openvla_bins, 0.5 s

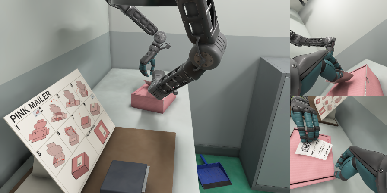R 24 -136 1367, 9 88 47, -85 32 -42, 13, tips 15 33 124, 21 61 125, 4 62 125, -13 62 122. L 80 -76 1238, 1 28 96, -4 96 -28, 0, tips 16 -41 123, 22 -51 125, 4 -53 125, -12 -54 120. Base. Camera 1358, 1 -92 -40

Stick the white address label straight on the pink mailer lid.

129 132 122 127 129 128 35 128 128 128 128 128 128 128 128 128 128 128 128 128 140 127 128 128 128 0 128 128 128 128 128 128 128 128 128 128 128 128 128 128 128
